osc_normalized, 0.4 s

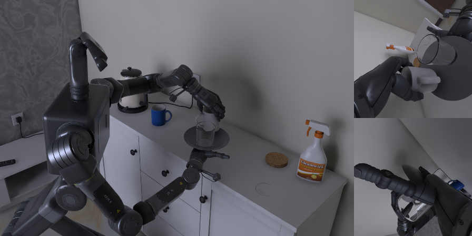R 492 159 187, 15 50 85, 32 79 -52, 96, tips 122 1 32, 34 147 91, 5 157 98, -23 148 93, -49 123 83. L 507 244 221, 30 36 -88, -76 64 0, 71, tips 15 -3 125, 21 -88 125, 4 -89 125, -12 -84 121, -27 -82 111. Camera 392 -1131 951, -2 88 -48, 100 3 0

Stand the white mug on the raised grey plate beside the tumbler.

[0.000, 0.000, 0.000, 0.000, 0.000, 0.000, -1.00, 0.000, 0.000, 0.000, 0.000, 0.000, 0.000, 0.000, 0.000, 0.000, 0.000, 0.000, 0.000, 0.000, 0.000, 0.000, -0.030, -0.076, -0.114, 0.000, 0.000, 0.000, -0.18, 0.000, 0.000, 0.000, 0.000, 0.000, 0.000, 0.000, 0.000, 0.000, 0.000, 0.000, 0.000, 0.000, 0.000, 0.000]
